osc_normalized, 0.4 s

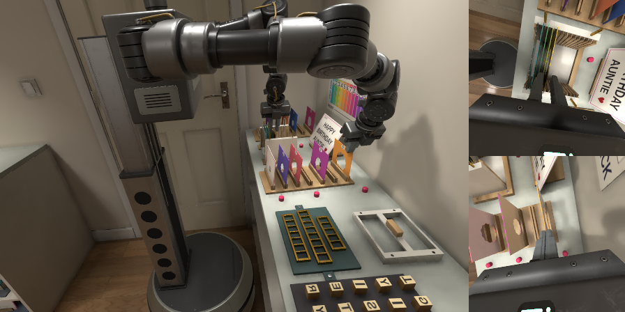R 631 -119 133, -2 47 -88, 100 4 -1, 0. L 415 111 140, 0 28 -96, 100 0 0, 15. Base. Camera 235 -813 515, 0 88 -47, 100 -4 -8

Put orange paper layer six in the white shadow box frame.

[-0.001, -0.004, 0.332, 0.000, 0.000, 0.000, 1.00, 0.106, 0.227, 0.159, 0.031, -0.003, 0.001, 0.42, 0.000, 0.000, 0.000]
